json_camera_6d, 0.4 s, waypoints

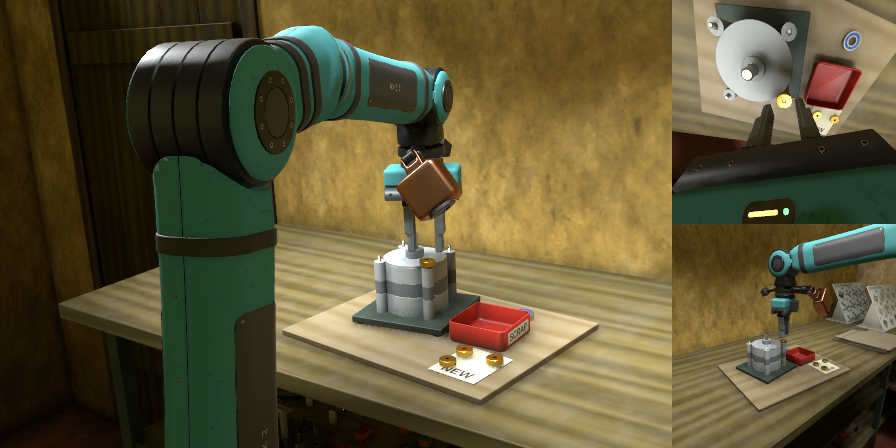R 138 29 1229, 7 96 26, 96 0 -26, 31. Camera 509, -7 -96 -26
{"arm": {"position": [0.138, 0.029, 1.229], "rotation": [0.253, -0.273, 0.928, 0.965, -0.003, -0.264], "gripper": 0.031}}

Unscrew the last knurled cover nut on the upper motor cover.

{"arm": {"position": [0.140, 0.053, 1.236], "rotation": [0.264, -0.272, 0.925, 0.962, 0.004, -0.273], "gripper": 0.031}}
